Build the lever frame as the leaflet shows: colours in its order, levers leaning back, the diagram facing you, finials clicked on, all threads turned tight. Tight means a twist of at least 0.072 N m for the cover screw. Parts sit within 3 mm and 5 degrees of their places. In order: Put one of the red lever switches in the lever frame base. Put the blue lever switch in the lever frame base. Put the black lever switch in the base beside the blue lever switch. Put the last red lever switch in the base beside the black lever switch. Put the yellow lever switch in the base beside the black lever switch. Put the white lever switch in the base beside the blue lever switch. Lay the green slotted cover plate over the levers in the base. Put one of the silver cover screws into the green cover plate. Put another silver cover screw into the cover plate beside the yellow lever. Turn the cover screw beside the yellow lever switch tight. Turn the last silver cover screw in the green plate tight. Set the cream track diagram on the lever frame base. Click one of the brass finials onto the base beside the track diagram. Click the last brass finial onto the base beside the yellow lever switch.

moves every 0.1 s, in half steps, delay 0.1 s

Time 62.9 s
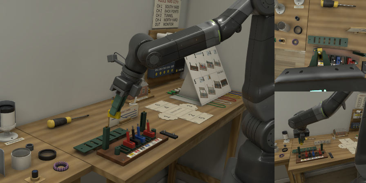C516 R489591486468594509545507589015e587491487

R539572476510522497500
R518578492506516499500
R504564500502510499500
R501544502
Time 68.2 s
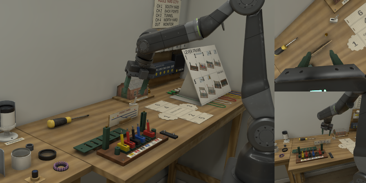C516 R501592560480596520593511536064e583492504

R509508612510524492500
R507512608511524491500
R507522596511524491500
R506534577512520493500
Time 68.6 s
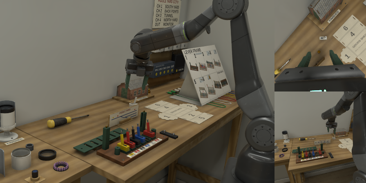C516 R503594584491595529598503519064e574497514

R504538548509512495500
R501536522
R499526507
R499516503
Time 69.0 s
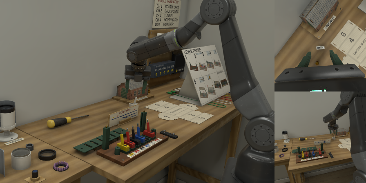C516 R503602594496594534599500511064e566502521

R500506500
hold
hold
hold
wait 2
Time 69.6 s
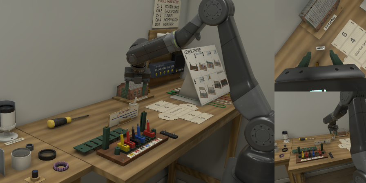C516 R503604594496594534599500511064e565503522

R501498497
hold
R503498496
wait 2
R502514504
R502532508
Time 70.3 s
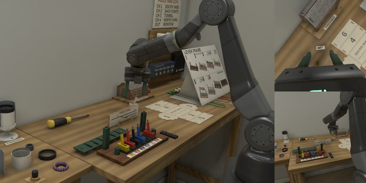C516 R503604594496594534599500511064e565503521

R501546513500498500500
R501552515
R502544512
R501534511
